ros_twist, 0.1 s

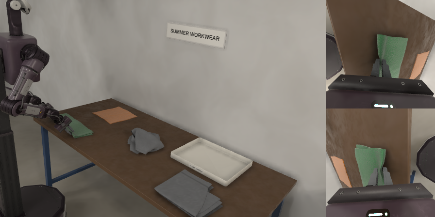R 303 -126 827, 59 -2 -81, -81 3 -59, 14. L 312 169 827, 59 -2 -81, 81 -3 59, 7. Base. Camera -569 -1798 1757, 68 63 -36, 70 -71 8

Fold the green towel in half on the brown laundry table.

right_twist: {linear: {x: 0.000, y: 0.000, z: 0.000}, angular: {x: 0.00, y: 0.00, z: 0.00}}
right_gripper: {position: 0.024}
left_twist: {linear: {x: 0.000, y: 0.000, z: 0.000}, angular: {x: 0.00, y: 0.00, z: 0.00}}
left_gripper: {position: 0.021}
cmd_vel: {linear: {x: 0.000, y: 0.000}, angular: {z: 0.00}}
